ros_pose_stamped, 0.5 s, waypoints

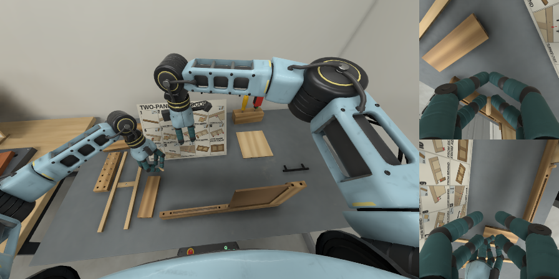R 451 42 293, 0 0 -100, -99 -17 0, 15, tips 19 -15 131, 19 16 131, -19 16 131, -19 -15 131. L 425 181 153, -18 -21 -96, 77 -64 0, 0, tips 19 6 131, 19 -7 131, -19 -10 132, -19 10 132. Base. Camera 130 -6 667, 62 -7 -78, -10 -99 0
right_pose: {position: {x: 0.4511, y: 0.0422, z: 0.2926}, orientation: {x: 0.765, y: -0.644, z: 0.001, w: 0.000}}
right_gripper: {position: 0.0147}
right_thumb: {thumb_x: 0.0186, thumb_y: -0.0154, thumb_z: 0.1313}
right_index: {index_x: 0.0186, index_y: 0.0155, index_z: 0.1312}
right_middle: {middle_x: -0.0186, middle_y: 0.0156, middle_z: 0.1313}
right_ring: {ring_x: -0.0186, ring_y: -0.0154, ring_z: 0.1313}
left_pose: {position: {x: 0.4254, y: 0.1810, z: 0.1526}, orientation: {x: 0.896, y: 0.422, z: -0.126, w: 0.060}}
left_gripper: {position: 0.0000}
left_thumb: {thumb_x: 0.0186, thumb_y: 0.0062, thumb_z: 0.1306}
left_index: {index_x: 0.0186, index_y: -0.0068, index_z: 0.1305}
left_middle: {middle_x: -0.0186, middle_y: -0.0101, middle_z: 0.1317}
left_ring: {ring_x: -0.0186, ring_y: 0.0098, ring_z: 0.1317}
base: {forward: 0.0000, left: 0.0000, turn_left: 0.000}

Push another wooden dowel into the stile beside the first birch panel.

right_pose: {position: {x: 0.4509, y: 0.0422, z: 0.2927}, orientation: {x: 0.765, y: -0.644, z: 0.001, w: 0.000}}
right_thumb: {thumb_x: 0.0186, thumb_y: -0.0156, thumb_z: 0.1313}
right_index: {index_x: 0.0186, index_y: 0.0154, index_z: 0.1314}
right_middle: {middle_x: -0.0186, middle_y: 0.0159, middle_z: 0.1314}
right_ring: {ring_x: -0.0186, ring_y: -0.0155, ring_z: 0.1316}
left_pose: {position: {x: 0.4350, y: 0.1312, z: 0.1776}, orientation: {x: 0.725, y: 0.666, z: -0.130, w: 0.120}}
left_thumb: {thumb_x: 0.0186, thumb_y: 0.0037, thumb_z: 0.1299}
left_index: {index_x: 0.0186, index_y: -0.0041, index_z: 0.1292}
left_middle: {middle_x: -0.0186, middle_y: -0.0032, middle_z: 0.1288}
left_ring: {ring_x: -0.0186, ring_y: 0.0029, ring_z: 0.1288}
base: {forward: -0.0001, left: -0.0002, turn_left: 0.000}
